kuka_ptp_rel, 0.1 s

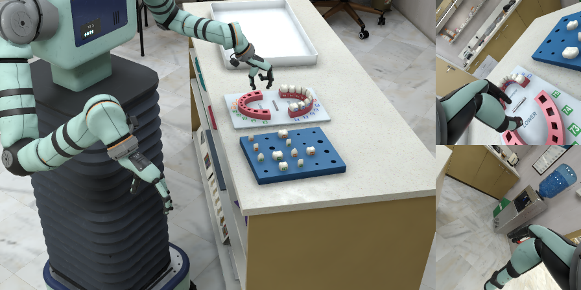R joints 20 23 1 116 57 -115 52, 476 -277 207, 0 0 -100, 100 0 0, 81, tips 13 -10 103, 18 89 104, 3 90 105. L joints -21 38 6 125 36 -91 82, 297 445 97, -1 1 -100, -74 -67 0, 19, tips 13 -17 105, 12 -61 106, 5 -37 62. Torso joints 320. Base. Camera 1155 -958 999, -49 66 -57, 81 59 0

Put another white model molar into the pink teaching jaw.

L: PTP_REL {A1 2.22, A2 3.89, A3 -2.18, A4 -2.00, A5 3.93, A6 5.40, A7 -7.49}
L: GRIP(19.3)
